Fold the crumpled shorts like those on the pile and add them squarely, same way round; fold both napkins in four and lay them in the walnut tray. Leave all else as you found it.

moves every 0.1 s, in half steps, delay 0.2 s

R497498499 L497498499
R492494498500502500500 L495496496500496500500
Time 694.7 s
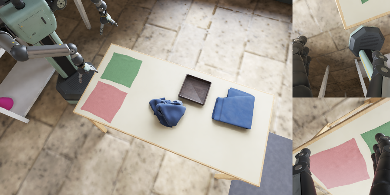C568 R372830433500600500572500570126t500425645i523574647m500574647r477574647e302733419 L406818539500600501428500431126t500576645i523426647m500426647r477426647e381712600

R482488494 L493492493500488500500
R471478487500506500500 L489486486500478500500
R461470482500508500500 L485482479500470500500
R457466480500510500500 L483480476500464500500
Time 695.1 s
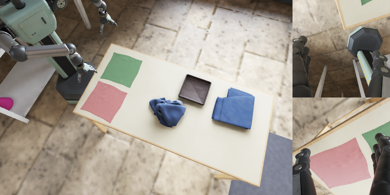C568 R370829433499600500573500569126t500425645i523574647m500574647r477574647e301732418 L406817538499600501432500426126t500576645i523426647m500426647r477426647e381712600

R456466478500510500500e465474477 L484480474500464500500
R457466480500510500500e462462484 L484480474500464500500
R457466480500510500500e462464484 L485480476500464500500
R457466480500510500500e461472482 L485480476500464500500
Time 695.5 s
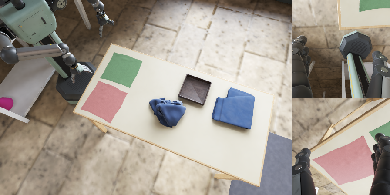C568 R361822428500600500578500563126t500425645i523574647m500574647r477574647e293727412 L403814532499600501454500411126t500576645i523426647m500426647r477426647e382710597

R456466478500508500500 L484480474500464500500
R457468480500508500500 L484482474500464500500
R457468480500510500500e461478486 L484480474500464500500
R457468480501510502500e461468494 L484480474500464500500
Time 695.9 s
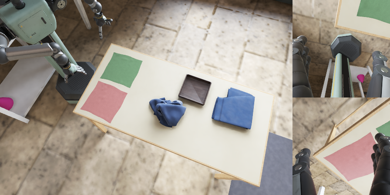C568 R352815423500600500582500558126t500425645i523574647m500574647r477574647e283720408 L400810527500600501480501402126t500576645i523426647m500426647r477426647e382708593

R457466480501510502500e460468496 L485480476499464498500
R458466481500510500500e460476492 L485482476498466501500
R457466480500510500500e458482488 L485480476498464501500
R457466480500508500500e458486488 L484480474500464500500
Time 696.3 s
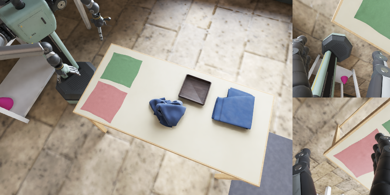C568 R343808419500600500586500551126t500425645i523574647m500574647r477574647e274714405 L398806521500600501508501400126t500576645i523426647m500426647r477426647e383705589

R456468478500508500500e457480496 L484480474500464500500
R456468478500510500500e457470506 L484480474500464500500
R457466480500510500500e458472505 L484480474500464500500
R455466481500510500500e458482500 L484480474500464500500
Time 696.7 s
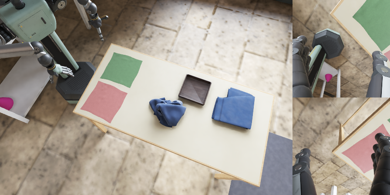C568 R335801414500600500589500545126t500425645i523574647m500574647r477574647e263710403 L395802515500600500535501406126t500576645i523426647m500426647r477426647e382702585

R457468480501510502500e461488498 L484480474500464500500
R457468480501510502500e462484502 L485482476498464501500
R457466480500508500500e458474512 L487480475498464501500
R458466481500508500500e459476514 L485480476500466500500
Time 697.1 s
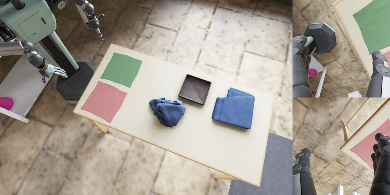C568 R326793409500600500593500538126t500425645i523574647m500574647r477574647e253705403 L392798510500600501560501420126t500576645i523426647m500426647r477426647e382699581

R458466481500510500500e460484508 L484480477500466500500
R457466480500510500500 L484482474500464500500
R457466480500510500500 L486482473500464500500e504494476
R457468480500510500500e466488509 L485480476500464500500e512506481
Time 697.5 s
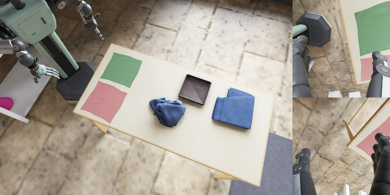C568 R317786405500600500595500531126t500425645i523574647m500574647r477574647e243700405 L389794504499600500579500439126t500576645i523426647m500426647r477426647e381697577

R458468481500510500500e467478518 L485480476500464500500e512506481
R458466481498508501500e468478520 L486482478500464500500
R458466481498508501500e471488513 L486482478500464500500
R457468480501510502500e471494511 L485480476500464500500
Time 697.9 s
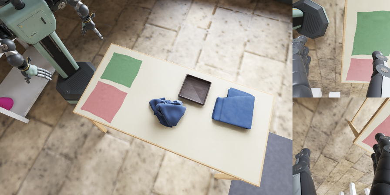C568 R308779400501600500597499524126t500425645i523574647m500574647r477574647e233698408 L387790498500600500593500463126t500576645i523426647m500426647r477426647e383697572

R457468480501510502500 L484480474500466500500
R463472483500508500500 L486484478500470500500
R472478489500506500500 L491488485498476501500e507502484
R483486496498504501500 L496492493498486501500e509508492
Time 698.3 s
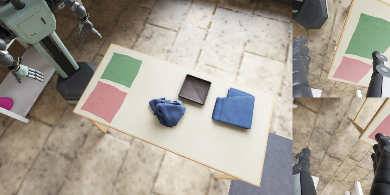C568 R298772395501600500599499517126t500425645i523574647m500574647r477574647e224696411 L383786492500600501600500492126t500576645i523426647m500426647r477426647e381694566

Le506504494
R499498503 L499498503
hold
hold
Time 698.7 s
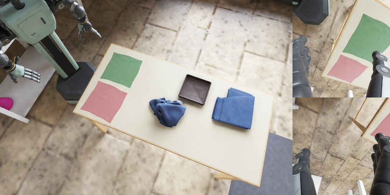C568 R296770394500600500599500515126t500425645i523574647m500574647r477574647e222695411 L383785491500600500600500498126t500576645i523426647m500426647r477426647e382695566

hold
hold
R497498502 L497498502
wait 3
B501498500
B505492500
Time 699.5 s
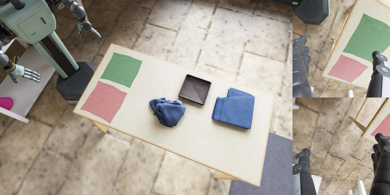C568 R296770394500600500599500515126t500425645i523574647m500574647r477574647e222695411 L383785491500600500600500498126t500576645i523426647m500426647r477426647e382695566

L498498501 B509484500
R497500495 B514476500
B518469500
B522462500
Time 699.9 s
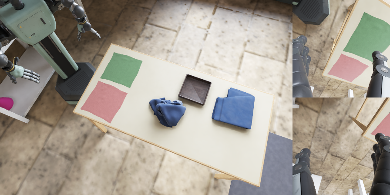C568 R295769392500600499599500515126t500425645i523574647m500574647r477574647e221695408 L382785489499600500600501498126t500576645i523426647m500426647r477426647e381695562

B525456500
B528450500
L496498500 B530447500
B532444500
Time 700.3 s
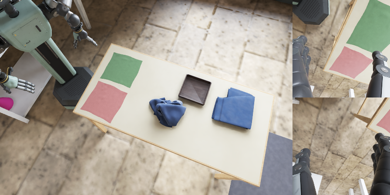C568 R290770373500600500599500515126t500425645i523574647m500574647r477574647e216695390 L377785470499600500600501498126t500576645i523426647m500426647r477426647e376695544

B533442500
B534441500
B535440500
B534441501
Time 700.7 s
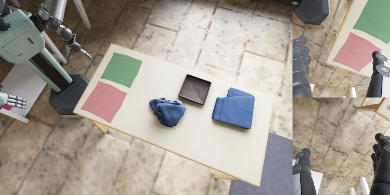C568 R282770345500600500599500515126t500425645i523574647m500574647r477574647e208695363 L368785443500600500600500498126t500576645i523426647m500426647r477426647e368695517

B531444501
B530447500
B528451500
B525457500
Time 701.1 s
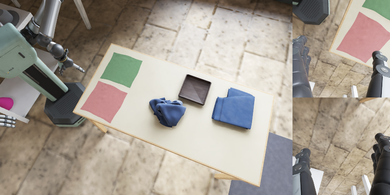C568 R273770317500600500599500515126t500425645i523574647m500574647r477574647e200695334 L360785414500600500600500498126t500576645i523426647m500426647r477426647e360695489

B521463500
B518470500
B514476500
B509483500
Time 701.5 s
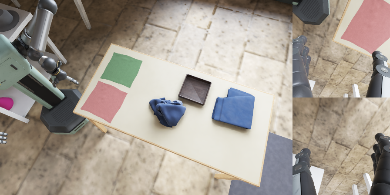C568 R267770295500600500599500515126t500425645i523574647m500574647r477574647e193695313 L353785392500600500600500498126t500576645i523426647m500426647r477426647e353695468

B504492500
B502497502
B502496507
B504491513
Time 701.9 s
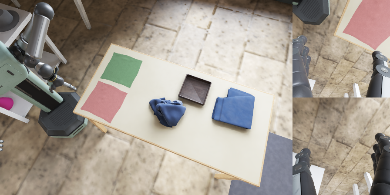C568 R264770286500600500599500515126t500425645i523574647m500574647r477574647e191695305 L351785384500600500600500498126t500576645i523426647m500426647r477426647e351695460

B507485520
B510480527
B512476533
B514473539
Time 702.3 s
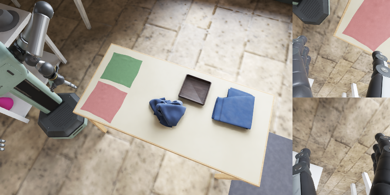C568 R269769286500600499598500519126t500425645i523574647m500574647r477574647e194695299 L351785386499600500600501502126t500576645i523426647m500426647r477426647e348695460

B516469546
B518464552
B521461557
B523457562
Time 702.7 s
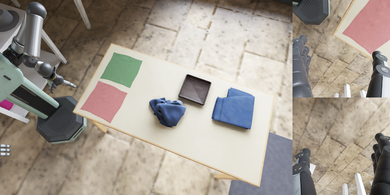C568 R280770277500600500595500531126t500425645i523574647m500574647r477574647e205695282 L350785386500600500599500513126t500576645i523426647m500426647r477426647e338695460

B524455564
B526452569
B527450573
B528448576
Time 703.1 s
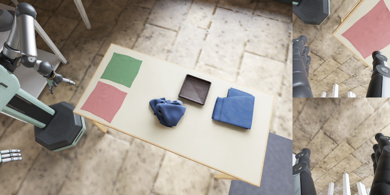C568 R299770267500600500588500548126t500425645i523574647m500574647r477574647e225695258 L348785388500600500595500532126t500576645i523426647m500426647r477426647e323695458

B530447578
B531446580
B532443583
B532443584
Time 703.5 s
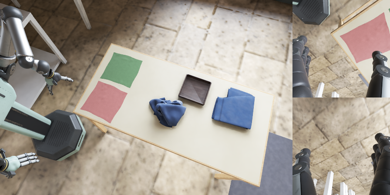C568 R326770261500600500575500567126t500425645i523574647m500574647r477574647e255695235 L345784389500600500585500553126t500576645i523426647m500426647r477426647e305695452

B532443583
B531443583
B531444582
B531445582
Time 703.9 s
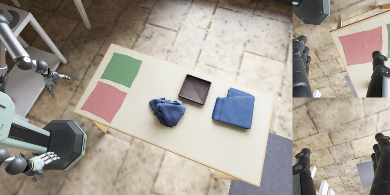C568 R357770261500600500555500583126t500425645i523574647m500574647r477574647e295695218 L343785390500600500569500573126t500576645i523426647m500426647r477426647e287695440

B529447578
B529447577
B527450573
B526452569
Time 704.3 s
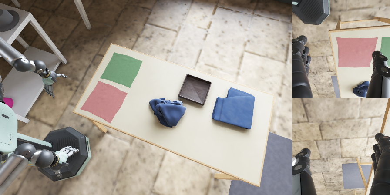C568 R385770268500600500532500595126t500425645i523574647m500574647r477574647e336695212 L339785391500600500548500587126t500576645i523426647m500426647r477426647e273695425

B525454566
B523457563
B521460558
B519464551
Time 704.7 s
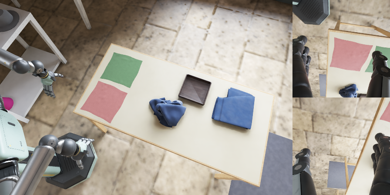C568 R408770280500600500512500599126t500425645i523574647m500574647r477574647e371695214 L337784390500600500529500596126t500576645i523426647m500426647r477426647e265695410

B517468547
B514472541
B512475535
B510480529
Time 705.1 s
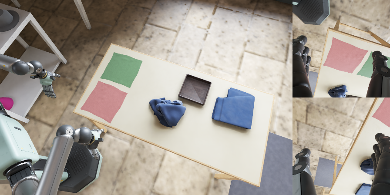C568 R423770293500600500495500600126t500425645i523574647m500574647r477574647e397695222 L335785389500600500513500599126t500576645i523426647m500426647r477426647e260695397

B508485522
B505490514
B502495508
hold
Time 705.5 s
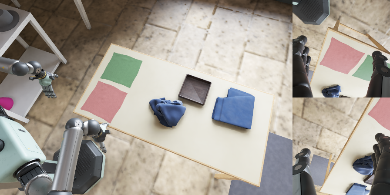C568 R430770301500600500486500599126t500425645i523574647m500574647r477574647e412695228 L334784389500600500503500600126t500576645i523426647m500426647r477426647e259695390

hold
hold
hold
hold
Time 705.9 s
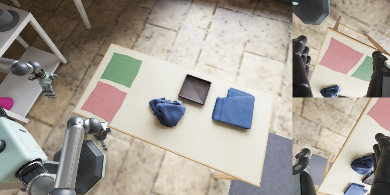C568 R430770302500600500485500599126t500425645i523574647m500574647r477574647e413695229 L333785389500600500502500600126t500576645i523426647m500426647r477426647e258695388

hold
hold
hold
hold
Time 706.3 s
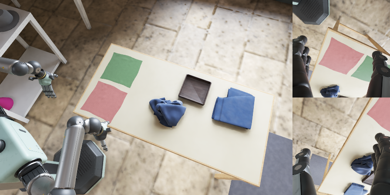C568 R431770302500600500485500599126t500425645i523574647m500574647r477574647e413695229 L333785389500600500502500600126t500576645i523426647m500426647r477426647e259695389

B501497501
B503493503
B506487505
B509481506
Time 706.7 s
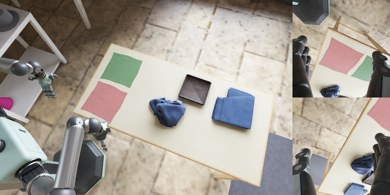C568 R431769302500600500485500599126t500425645i523574647m500574647r477574647e414695229 L333785389500600500502500600126t500576645i523426647m500426647r477426647e259695388

B511475508
B514470510
B516465512
B518460514
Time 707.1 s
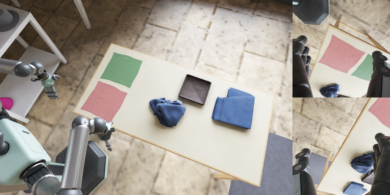C568 R438769302500600500483500598126t500425645i523574647m500574647r477574647e423695228 L339785387500600499500501600126t500576645i523426647m500426647r477426647e265695384

B520456516
B522453517
B524448519
B526445520
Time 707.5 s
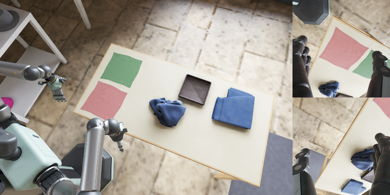C568 R454770301500600500479500598126t500425645i523574647m500574647r477574647e442695226 L352785381500600500496500600126t500576645i523426647m500426647r477426647e278695376

B527443520
B528440521
B529438522
B530436523
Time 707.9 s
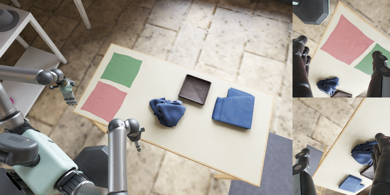C568 R478770301500600500473500596126t500425645i523574647m500574647r477574647e470695226 L371785375500600500490500599126t500576645i523426647m500426647r477426647e297695365

B530436523
B531434523
B531435523
B531435523
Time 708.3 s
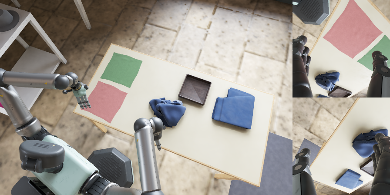C568 R504770302500600500466500594126t500425645i523574647m500574647r477574647e502695227 L392785369500600500483500599126t500576645i523426647m500426647r477426647e319695354

B530437522
B529438522
B528440522
B527441521
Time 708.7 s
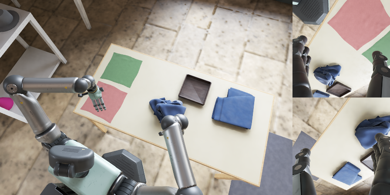C568 R532770306500600500459500591126t500425645i523574647m500574647r477574647e534695231 L416785364500600500476500597126t500576645i523426647m500426647r477426647e343695345

B525445519
B524448518
B522453517
B520456516
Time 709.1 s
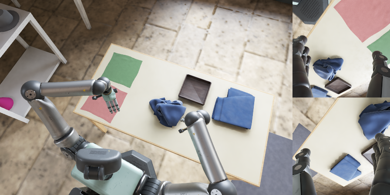C568 R556770311500600500454500589126t500425645i523574647m500574647r477574647e564695236 L436785362500600500470500595126t500576645i523426647m500426647r477426647e366695337

B518460514
B517464512
B514470511
B511476509
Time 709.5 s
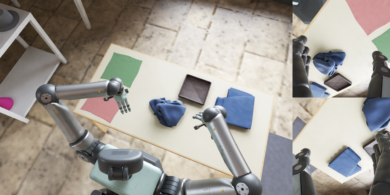C568 R574770316500600500449500586126t500425645i523574647m500574647r477574647e585695241 L452785360500600500465500594126t500576645i523426647m500426647r477426647e382695333

B509481507
B506486505
B503492503
hold
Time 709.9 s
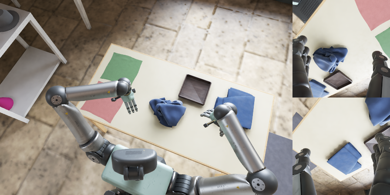C568 R585770319500600500447500585126t500425645i523574647m500574647r477574647e598695245 L462785360500600500463500593126t500576645i523426647m500426647r477426647e392695330

hold
hold
hold
hold
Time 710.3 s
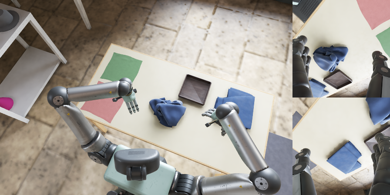C568 R587770319500600500447500584126t500425645i523574647m500574647r477574647e600695245 L463784360500600500462500593126t500576645i523426647m500426647r477426647e394695330

hold
hold
hold
hold
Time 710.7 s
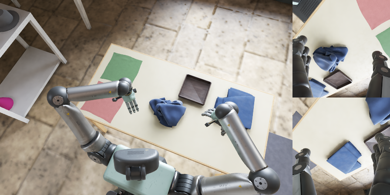C568 R586770320500600500447500584126t500425645i523574647m500574647r477574647e600695245 L463785360500600500462500593126t500576645i523426647m500426647r477426647e394695330

L497498499
L497496502500498500500
L491494505501492497500
L485492509501488494500
L476490515500484493500e477506489
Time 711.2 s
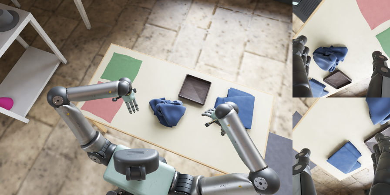C568 R586770319500600500447500584126t500425645i523574647m500574647r477574647e600695245 L462784361500600500462500592126t500576645i523426647m500426647r477426647e394695330

L472488520500482493500e474504485
L467486523501478490500e469510484
L464486525500472488500e461516482
L458486528501470486500e457520480
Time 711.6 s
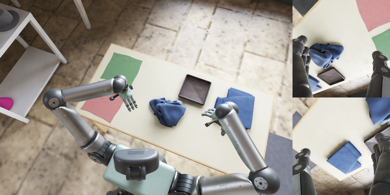C568 R586770320500600500447500584126t500425645i523574647m500574647r477574647e600695245 L458782364505600500451502587126t500576645i523426647m500426647r477426647e388696327

L452486529499468484500e451524478
L450488529497464483500e449530478
L449494527496462482500e449536478
L446498526494462478500e447544474
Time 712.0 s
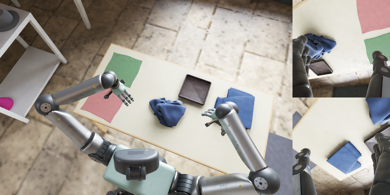C568 R586770320500600500447500585126t500425645i523574647m500574647r477574647e600695245 L449780371516599502433509574126t500576645i523426647m500426647r477426647e378701322

L445504525493462476500e446552477
L448512523490462476500e448560480
L454520521486462473500e453566484
L463528520482462471500e456574490
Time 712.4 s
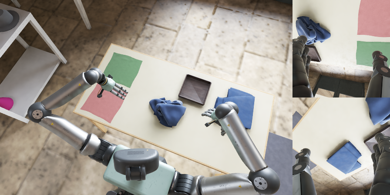C568 R586770320500600500447500584126t500425645i523574647m500574647r477574647e600695245 L438779377531595504418525551126t500576645i523426647m500426647r477426647e365711317

L471536518481464469500e461582494
L484544517479468470500e468588501
L499550514477472470500e479594511
L516558514472476470500e487596520
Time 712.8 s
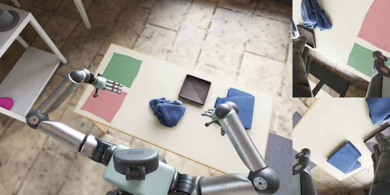C568 R586770320500600500447500584126t500425645i523574647m500574647r477574647e600695245 L430786382551586504415549521126t500576645i523426647m500426647r477426647e355728314

L532558511472480473500e499594529
L552562508470484474500e510598536
L573560504470490474500e522596547
L587558500469496479500e537586557
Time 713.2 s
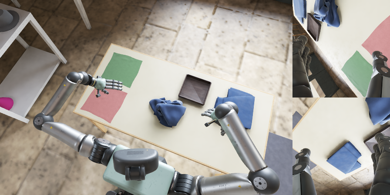C568 R586770320500600500447500584126t500425645i523574647m500574647r477574647e600695245 L433798386569573498427568494126t500576645i523426647m500426647r477426647e352749318

L604552497469500484500e551578567
L618544493471504487500e563570572
L627540485471508492500e574556574
L630532479475512497500e582538576
